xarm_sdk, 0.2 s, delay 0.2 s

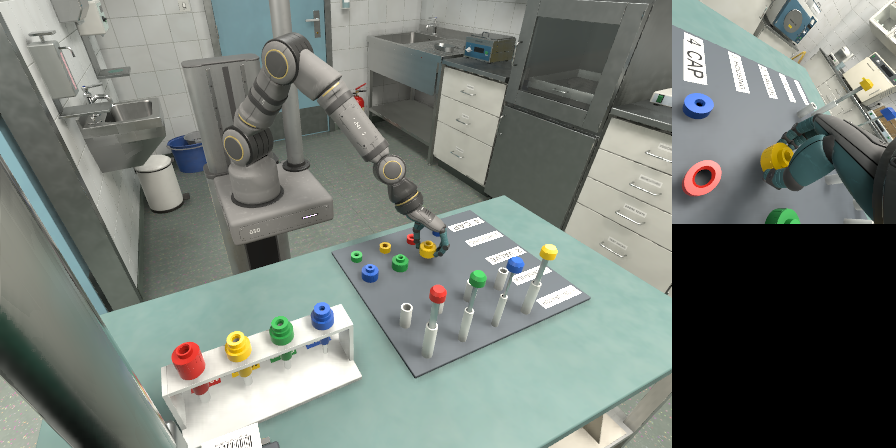R 443 314 45, 0 0 -100, 81 59 0, 32, tips 13 17 104, 18 62 105, 3 62 105. Base. Camera 972 -144 595, -75 32 -58, 41 91 -3
arm.set_servo_cartesian([443.3, 314.1, 44.9, -180.0, 0.2, 125.8])
arm.set_gripper_position(338)
arm.move_thumb(12.8, 17.0, 104.5)
arm.move_index(17.8, 61.5, 105.3)
arm.move_middle(2.9, 61.8, 105.5)
base.move(0.0, 0.0, 0.0)

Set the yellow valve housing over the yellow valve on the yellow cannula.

arm.set_servo_cartesian([490.2, 228.1, 96.8, -180.1, 0.2, 114.2])
arm.set_gripper_position(177)
arm.move_thumb(13.2, 26.0, 103.1)
arm.move_index(17.3, 56.0, 104.1)
arm.move_middle(3.1, 58.8, 104.9)
base.move(-0.1, 0.0, 0.0)
